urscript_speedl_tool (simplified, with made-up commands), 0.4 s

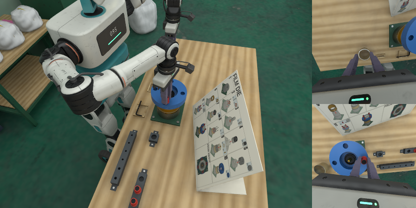R 27 643 526, 1 100 -1, -50 0 -87, 22. L 66 635 845, 0 100 0, -25 0 -97, 46. Base. Camera 824, -2 79 61, 100 3 0

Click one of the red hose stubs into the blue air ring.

right: speedl(in_tool([-0.001, -0.003, 0.039, 0.00, 0.00, 0.00]), a=5)
right: rq_move(254)
left: speedl(in_tool([0.001, 0.000, 0.001, 0.00, 0.00, 0.00]), a=5)
left: rq_move(164)
set_base([0.000, 0.000, 0.000])
